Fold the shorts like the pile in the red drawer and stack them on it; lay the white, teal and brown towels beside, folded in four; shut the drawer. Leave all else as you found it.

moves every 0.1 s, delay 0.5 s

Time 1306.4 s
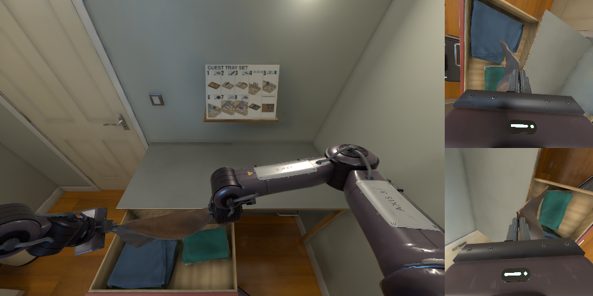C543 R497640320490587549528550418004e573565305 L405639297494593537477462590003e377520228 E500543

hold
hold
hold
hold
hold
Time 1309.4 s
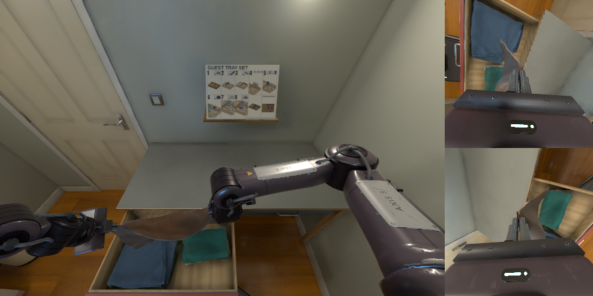C543 R497640320490587549528550418004e573565305 L405639297494593537477462590003e377520228 E500543

hold
hold
hold
hold
hold
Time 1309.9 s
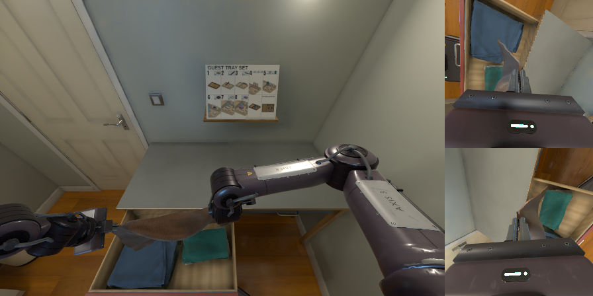C543 R497640320490587549528550418004e573565305 L405639297494593537477462590003e377520228 E500543

hold
hold
hold
hold
hold
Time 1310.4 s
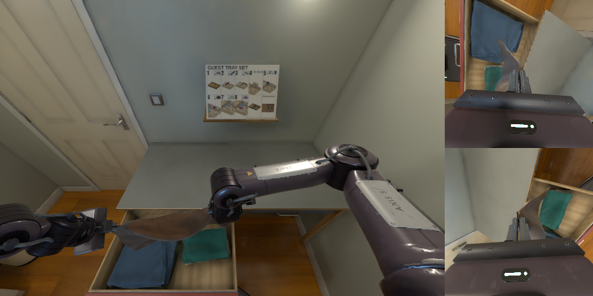C543 R497640320490587549528550418004e573565305 L405639297494593537477462590003e377520228 E500543

hold
hold
hold
hold
hold
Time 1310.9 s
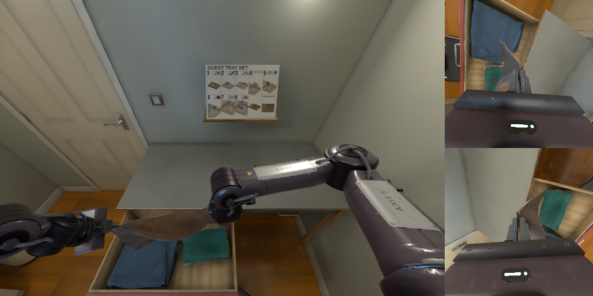C543 R497640320490587549528550418004e573565305 L405639297494593537477462590003e377520228 E500543

hold
hold
hold
hold
hold
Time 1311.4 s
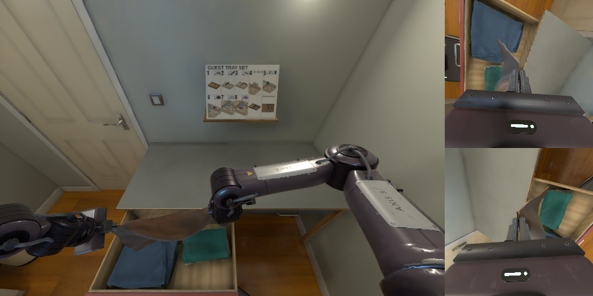C543 R497640320490587549528550418004e573565305 L405639297494593537477462590003e377520228 E500543

hold
hold
hold
hold
hold
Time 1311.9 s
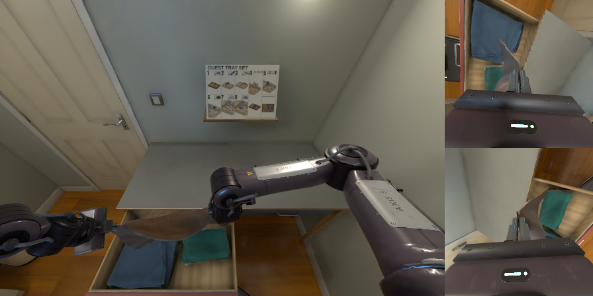C543 R497640320490587549528550418004e573565305 L405639297494593537477462590003e377520228 E500543

hold
R511499502500502501500e509492499 L509499506502502500500
R521499506500504501500e517484498 L517499514504503500500
R525498508500505502500e521481496 L521499517504503500500
R525498508500505502500 L521498517504504500500
